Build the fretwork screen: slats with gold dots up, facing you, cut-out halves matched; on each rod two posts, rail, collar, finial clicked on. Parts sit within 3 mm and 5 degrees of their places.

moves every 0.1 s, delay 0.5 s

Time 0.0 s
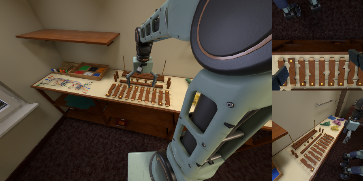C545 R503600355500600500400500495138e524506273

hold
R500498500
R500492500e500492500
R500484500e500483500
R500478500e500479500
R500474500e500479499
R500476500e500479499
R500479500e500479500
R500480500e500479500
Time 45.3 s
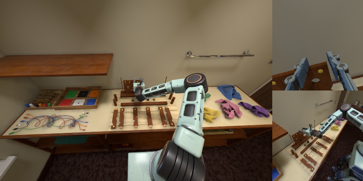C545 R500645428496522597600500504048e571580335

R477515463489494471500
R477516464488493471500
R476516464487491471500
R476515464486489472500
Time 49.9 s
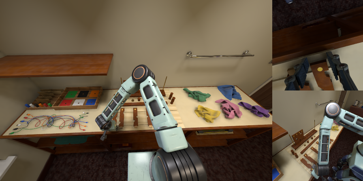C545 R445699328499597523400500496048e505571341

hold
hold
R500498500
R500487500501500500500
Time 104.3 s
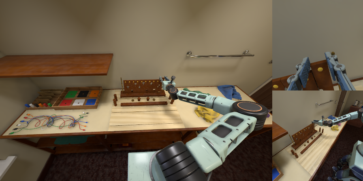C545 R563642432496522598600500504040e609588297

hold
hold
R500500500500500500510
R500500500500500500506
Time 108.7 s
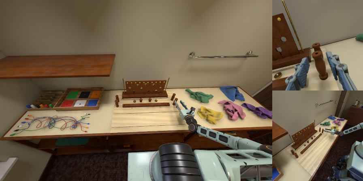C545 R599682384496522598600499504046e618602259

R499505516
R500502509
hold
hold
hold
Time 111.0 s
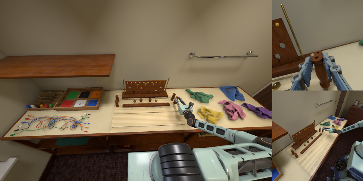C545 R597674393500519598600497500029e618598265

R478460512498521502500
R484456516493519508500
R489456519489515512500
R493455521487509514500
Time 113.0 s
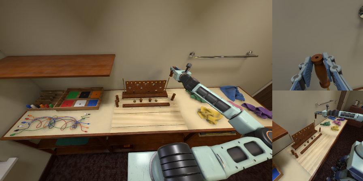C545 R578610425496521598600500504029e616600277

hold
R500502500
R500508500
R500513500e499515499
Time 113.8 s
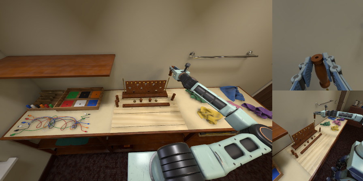C545 R578612428496521598600500504029e616602278

R500506500
hold
hold
R500499500
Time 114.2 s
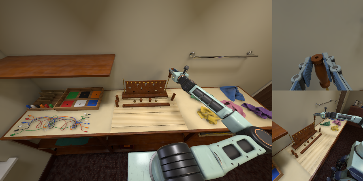C545 R578618428496521598600500504029e615608278

R500502500
R500514500
R500527500
R501533500500498501500
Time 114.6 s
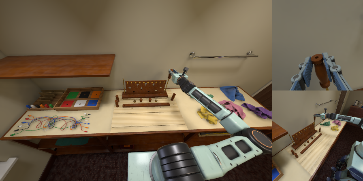C545 R578620428496521598600500504029e615609278

R501532500500495500500
R501522500500490500500
R501514500499487500500
R502509500499486500500
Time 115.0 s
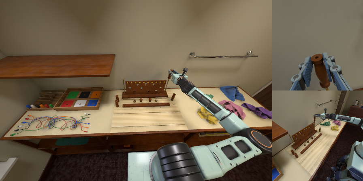C545 R578624428496521598600500504029e614614277

R502506501500486500500
R502505501500486500500
R502505501500486500500
R502505501500486500500
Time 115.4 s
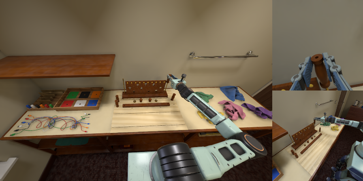C545 R578636428485520597599500515029e615613276

R502505501500485500500
R502506501499485500500
R501507501500486499500
R501510501500487499500
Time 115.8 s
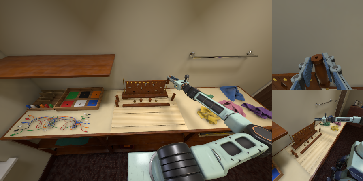C545 R579638428468520592594500533029e615602279

R501515501500488500500
R501526501500493500500
R500538500
R500542500
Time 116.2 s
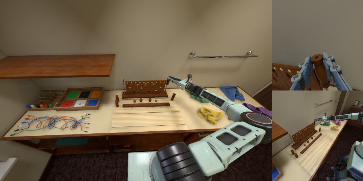C545 R581641428445520581583500556029e612593291

R500542500
R500539500
R500536500
R500528500
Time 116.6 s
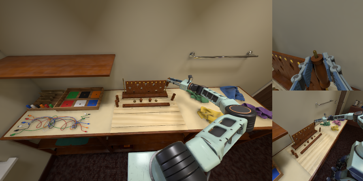C545 R581650428434521572574500567029e607601300

R500519500
R500509500
hold
hold
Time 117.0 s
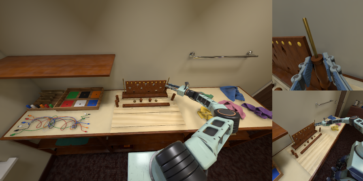C545 R581668428434520573574500567029e603613303

R500500500500499500517
hold
hold
hold
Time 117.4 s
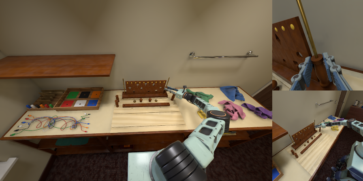C545 R581675428435521573574500567029e602617305

hold
hold
hold
hold
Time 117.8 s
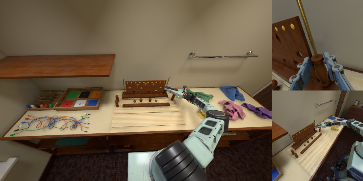C545 R581675428434521572574500568046e601617305

R506499494
R516497483
R520494480498503497500e518486475
R514491485495506493500
R507489493492510489500
R502489499489513486500
R499490502487515483500
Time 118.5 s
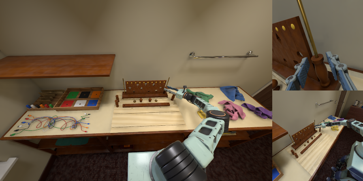C545 R581675427434521572574500568046e602616304

R497490504486516481500
R497491504487517480500
R497491505489519480500
R498493502492520481500
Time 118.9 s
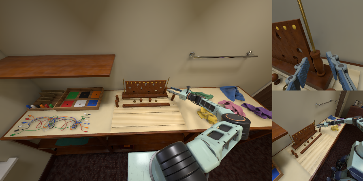C545 R588671421447534577581496558046e611599292

R498495500496521482500
R499499497500520485500e480489523
R500503495505518488500
R501507492510518490500
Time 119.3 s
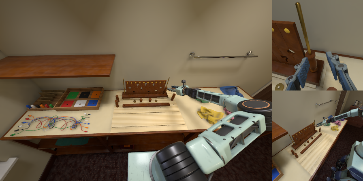C545 R587666423480560578590480538046e605571298

R500510489514518492500
R502513485519517496500
R505517479524516499500
R510518473525509505500
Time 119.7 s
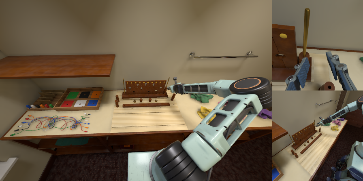C545 R586664422519563576591459511046e597565307

R514518469523497512500
R517514469518487517500
R516511473511479518500
R514509480506477516500
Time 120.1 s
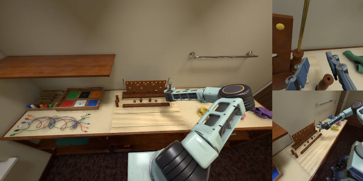C545 R587669416544542580585453477046e601586310

R514510486503479513500
R511512494501483510500e507509468
R508513504501488507500e502511488
R504510508500494504500e499513500
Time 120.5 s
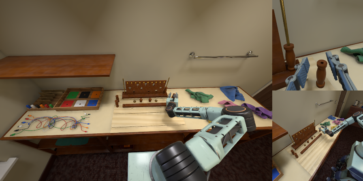C545 R592676404531524592594479473046e613598288

R502505504e499507501
Re500500500
R500501500500500500500
hold
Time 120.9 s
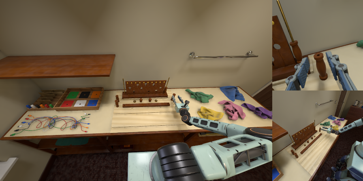C545 R597680399500522598600497500046e617601273

hold
R500502510
R500504520
R500505521
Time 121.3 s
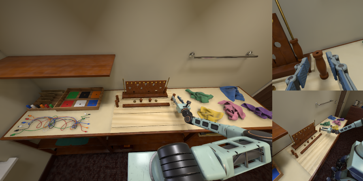C545 R598682401497522597600499504046e617603273

R500504516
R499503508
R500501502
hold
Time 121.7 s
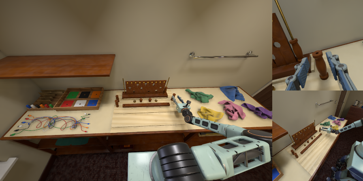C545 R598683404496522598600500504046e616605277

hold
R500500500500500500474
hold
hold
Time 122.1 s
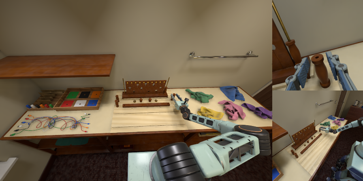C545 R598684409496522598600500504046e615607280

hold
hold
hold
hold
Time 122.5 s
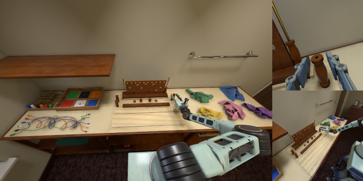C545 R598684409496522598600500504040e615606280

hold
R500498500
R500485500
R498471500501501499500
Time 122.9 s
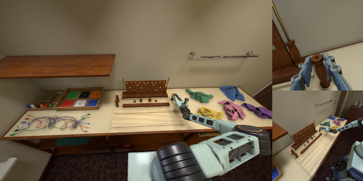C545 R598684409496522598600500504029e615606280

R489465496504505496500
R481467492509511493500
R475474489512516490500
R473479488513519488500
R471477490512521489500e487535528
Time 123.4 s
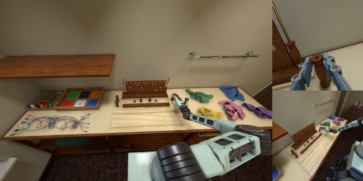C545 R598680409497522598600499503029e615602279

R471471492509523492500e483535532
R474463497502523499500e482524533
R480457503496522506500e482512533
R486453510491519512500
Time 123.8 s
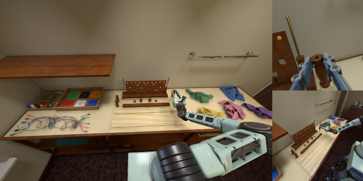C545 R589667406516508598598488485029e614604283

R491453514487515516500
R496453516487506517500
R499452517491498515500
R502457515496487510500
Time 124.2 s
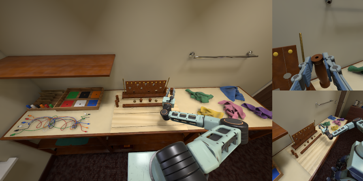C545 R578653403548500588587483453029e607614297

R504463514501478506500e525485455
R506472510504475502500e525495446
R506478508506475500500
R505483507507476500500
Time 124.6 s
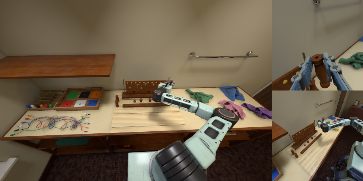C545 R574632410559528576580492441029e605606304

R505485509506477500500
R504490514505480499500
R503495520505484499500
R502502522503491500500
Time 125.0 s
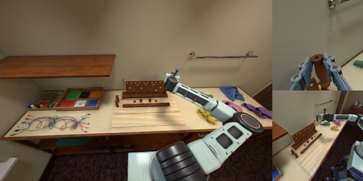C545 R576617416531531590595499468029e614602284

R501507520
R500507512
R500503504
hold
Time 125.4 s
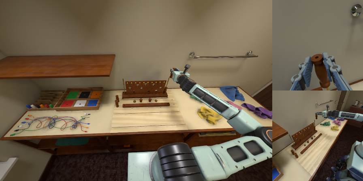C545 R578610421501523597600500499029e617598274

hold
R500508500
R500514499
R500514500
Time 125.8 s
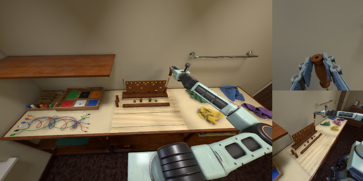C545 R578612428496521598600500504029e616599278

R500511500
R500510500
R500509500
R500506500
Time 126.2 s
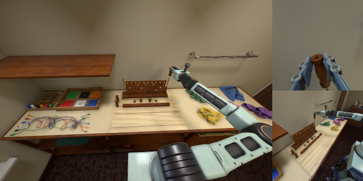C545 R578614428496521598600500504029e616601278

hold
hold
hold
R500515500
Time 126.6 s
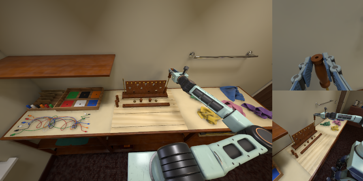C545 R578619428496521598600500504029e615606278

R501530500500499501500
R501534500500497501500
R500531500500494500500
R501522500500489500500
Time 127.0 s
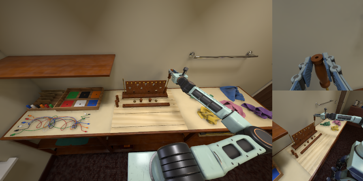C545 R578620428496521598600500504029e615606278

R502514500500486500500
R502508500500485500500
R502506501499485500500
R502506501499485500500
